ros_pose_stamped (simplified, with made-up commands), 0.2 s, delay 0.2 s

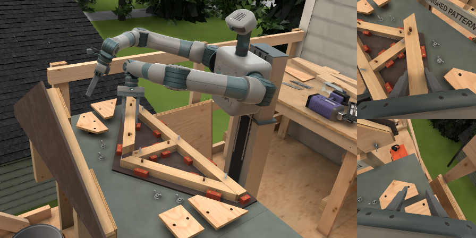R 759 -270 161, 42 -2 -91, -30 -95 -12, 62. L 619 -22 105, 15 44 -88, 94 -33 0, 50. Base. Camera 1085 1395 977, -40 -77 -49, -91 41 9
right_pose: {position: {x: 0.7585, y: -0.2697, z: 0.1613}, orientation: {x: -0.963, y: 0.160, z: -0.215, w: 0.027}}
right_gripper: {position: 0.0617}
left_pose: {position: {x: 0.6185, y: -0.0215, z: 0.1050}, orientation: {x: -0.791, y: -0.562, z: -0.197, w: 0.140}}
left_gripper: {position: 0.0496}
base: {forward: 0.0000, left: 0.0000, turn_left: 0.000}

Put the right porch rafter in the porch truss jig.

right_pose: {position: {x: 0.7584, y: -0.2697, z: 0.1614}, orientation: {x: -0.963, y: 0.160, z: -0.215, w: 0.026}}
left_pose: {position: {x: 0.6095, y: -0.0523, z: 0.0681}, orientation: {x: -0.800, y: -0.549, z: -0.198, w: 0.138}}
left_gripper: {position: 0.0396}
base: {forward: 0.0000, left: -0.0001, turn_left: 0.000}
